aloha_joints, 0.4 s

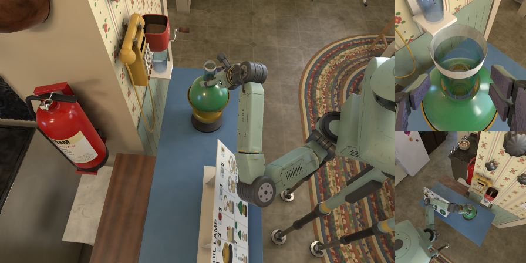R joints -59 96 50 121 89 85 -36, 703 -77 320, 61 -35 -71, -50 -87 -1, 80. Torso joints 603. Base. Camera 518 610 1153, 16 -46 -87, -94 -34 0
[-1.025, 1.681, 0.868, 2.117, 1.560, 1.478, -0.631, 0.67, 0.603, 0.000, 0.000, 0.000]

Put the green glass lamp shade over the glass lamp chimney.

[-1.094, 1.738, 0.685, 2.099, 1.394, 1.583, -0.615, 0.67, 0.602, 0.000, 0.000, 0.000]
